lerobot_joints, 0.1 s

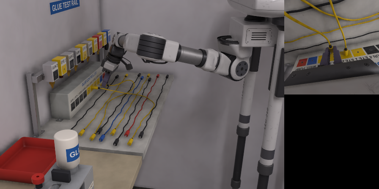R joints -27 107 95 104 -85 -72 -68, 772 -224 54, 37 -7 -93, 20 98 0, 12. Torso joints 574. Base. Camera 588 1285 573, 1 -93 -36, -100 0 -1
{"j1.pos": -27.4, "j2.pos": 107.2, "j3.pos": 95.3, "j4.pos": 104.0, "j5.pos": -85.1, "j6.pos": -71.8, "j7.pos": -68.1, "grip.pos": 11, "t1.pos": 573.9, "forward.pos": 0.0, "left.pos": 0.0, "turn_left.pos": 0.0}

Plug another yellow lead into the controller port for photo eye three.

{"j1.pos": -26.3, "j2.pos": 106.7, "j3.pos": 95.5, "j4.pos": 101.6, "j5.pos": -84.7, "j6.pos": -71.8, "j7.pos": -66.8, "grip.pos": 0, "t1.pos": 573.9, "forward.pos": 0.0, "left.pos": 0.0, "turn_left.pos": 0.0}
